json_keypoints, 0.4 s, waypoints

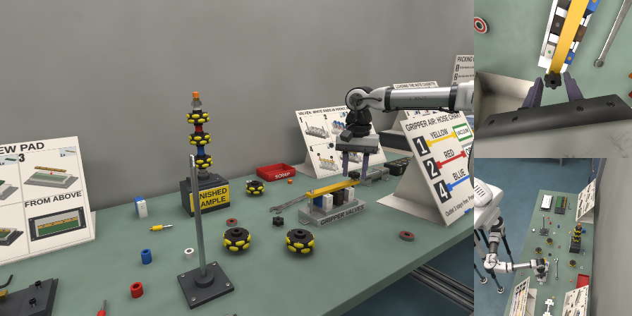R 716 -164 958, 1 -1 -100, 71 70 0, 41. Base. Camera 82 354 1238, 93 -22 -28, -25 -97 -5
{"arm": {"points": [714.8, -163.2, 1078.0, 694.2, -185.3, 957.9, 737.2, -142.7, 958.0]}, "base": [0.0, 0.0, 0.000]}

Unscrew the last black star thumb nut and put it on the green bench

{"arm": {"points": [715.0, -163.1, 1077.6, 685.2, -159.0, 957.6, 745.1, -167.5, 957.7]}, "base": [0.0, -0.1, 0.000]}
